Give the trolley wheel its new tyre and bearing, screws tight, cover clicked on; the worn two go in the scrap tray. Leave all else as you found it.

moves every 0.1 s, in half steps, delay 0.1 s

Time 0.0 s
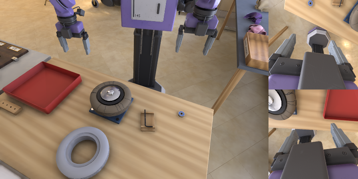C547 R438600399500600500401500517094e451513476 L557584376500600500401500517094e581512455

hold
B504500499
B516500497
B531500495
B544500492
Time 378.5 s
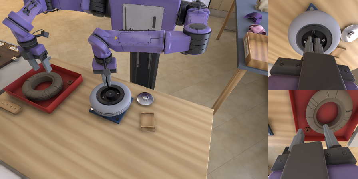C547 R394621391500600500402500522057e383571475 L472628376500600500600500497008e556569373

L495502504500656500500
L495500504500656500500e492554504
L495500507500648500500
L498500506500610500500
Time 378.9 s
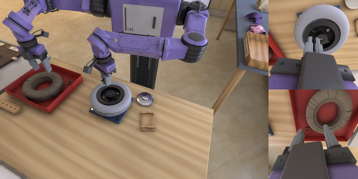C547 R394621391500600500402500522057e383571475 L471628376500600500564500423008e555578373

L499500504500566500500e495524504
hold
hold
hold
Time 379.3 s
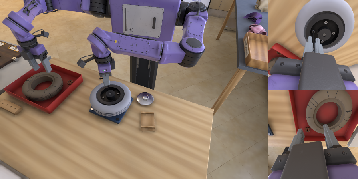C547 R393621391500600500402500522057e383571475 L471628377500600500523500403009e554582374

hold
L502502501498528499500
L502502501498550499500
L502502501498548499500
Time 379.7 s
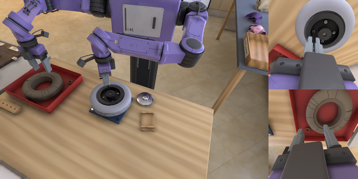C547 R394621391500600500402500522057e383571475 L471628377499600500519500402009e554583374

hold
L501502498501516498500
hold
hold
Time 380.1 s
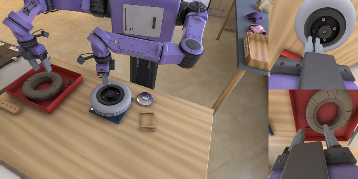C547 R393621391500600500402500522057e383571475 L471628377500600500501500400009e554584374

L501502498498504499500
L501502498498508499500
L502502501498528499500e498514503
L502502501498548499500
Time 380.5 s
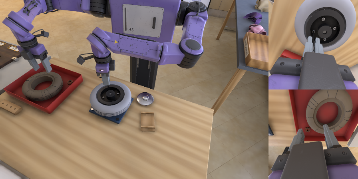C547 R394621391500600500402500522057e383571475 L471628377500600501498501400009e554584374

L502502501498546499500
hold
hold
hold
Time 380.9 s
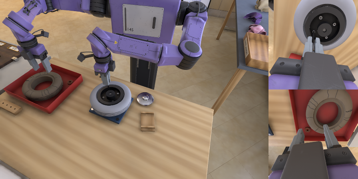C547 R394621391500600500402500522057e383571475 L471628378500600501479501402010e554586374

hold
hold
L501502498497480500500e503500500
L501502496497458500500
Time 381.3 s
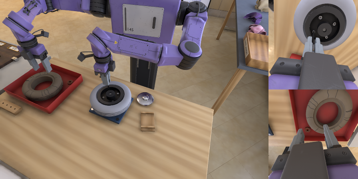C547 R394621391500600500402500522057e383571475 L471628378500600501478501402010e553586375

L501502496499458502500
hold
hold
hold
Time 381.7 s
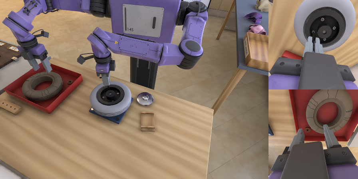C547 R394621391500600500402500522057e383571475 L471628377500600500497500400008e554585374

L500498500500498500500
hold
hold
L500482500500498500500
L500464500500490500500
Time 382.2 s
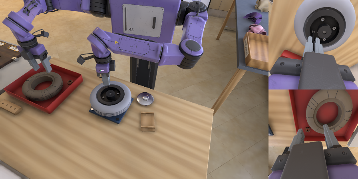C547 R394621391500600500402500522057e383571475 L471628377500600500498500400008e554585374

L501456498500450500500e501458496
L502460497500404500500e505440493
L505474496500366500500e509436494
L507486493500348500500e508434496
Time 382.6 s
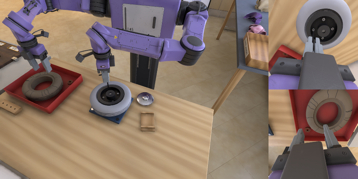C547 R394621391500600500402500522057e383571475 L471623377500600500520500402008e554579373

L512492494500340500500e514434498
L515498493502338501500e518438498
L519498491502338501500e522436501
L521498491502338501500e520438502
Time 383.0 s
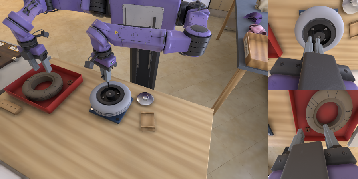C547 R394621391500600500402500522057e383571475 L472621376500600500586500449008e556569373

L524498490501338498500e521438505
L526500494501336498500e519438508
L527500493501336498500e519436511
L526500494500336500500e517434514
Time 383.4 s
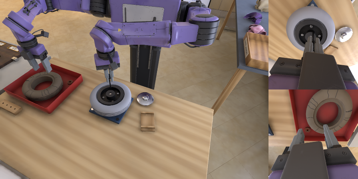C547 R394621391500600500402500522057e383571475 L476621375500600500594500534008e559559373

L526498494500338500500e514434518
L526498494500338500500e511432523
L525498496500338500500e506432526
L521498495500336500500e501434530
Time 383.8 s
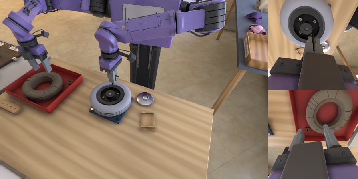C547 R394621391500600500402500522057e383571475 L480621374500600500533500594008e562548376

L517500497500336500500e496434534
L514500498500338500500e489436539
L511500498502338501500e483436544
L508500499502338501500e476440547
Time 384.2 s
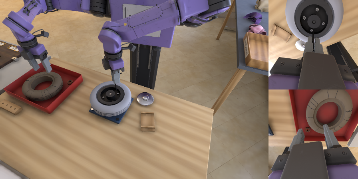C547 R394621391500600500402500522057e383571475 L483621373500600500447500585008e561538381

L504506498500338500500
L500516497500338500500e458454551
L497522498500338500500e450462553
L495524497500344500500e451470551
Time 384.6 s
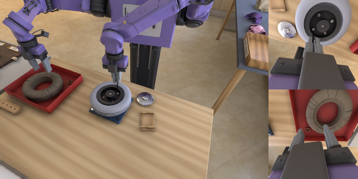C547 R394621391500600500402500522057e383571475 L484622373500600500401500514008e557529389

L497516498500386500500
L498510496500434500500
hold
L501502498
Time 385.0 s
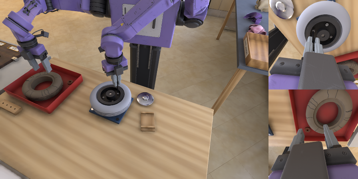C547 R393621391500600500402500522057e383571475 L483625373500600500415500448008e550525395

hold
hold
hold
L500506500
L500512500
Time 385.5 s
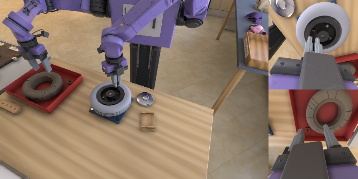C547 R394621391500600500402500522057e383571475 L483625373500600500417500444008e550525396

L500514500
hold
hold
hold
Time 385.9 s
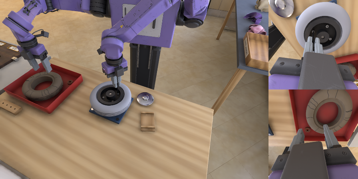C547 R394621391500600500402500522057e383571475 L483627373500600500417500444008e549526395

hold
L500504500500470500500
L498504499500440500500
L498504499500414500500e472486532
L498500496500410500500
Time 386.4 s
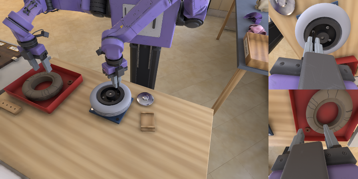C547 R394621391500600500402500522057e383571475 L483627373500600500424500435008e548525397

L498500499500432500500
hold
L501500498500480500500
L503500500500488497500
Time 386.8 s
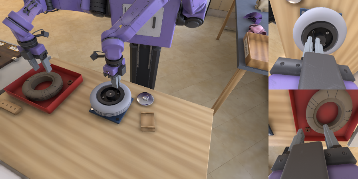C547 R394621391500600500402500522057e383571475 L482627372499600500454500411009e545523401

hold
hold
L500500500501494498500
hold
